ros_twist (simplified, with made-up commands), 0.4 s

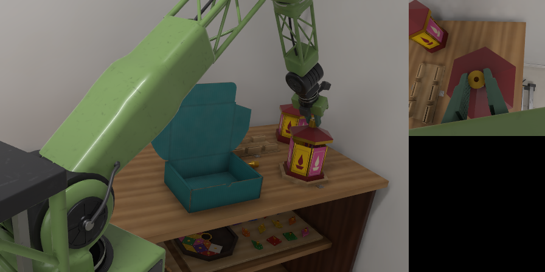R 1072 -150 205, 59 -12 -80, -20 -98 0, 25. Base. Camera -297 -432 681, 82 43 -39, 50 -86 9

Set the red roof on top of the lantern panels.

twist: {linear: {x: -0.001, y: -0.001, z: -0.049}, angular: {x: -0.01, y: -0.03, z: -0.01}}
gripper: {position: 0.015}
cmd_vel: {linear: {x: 0.000, y: 0.000}, angular: {z: 0.000}}
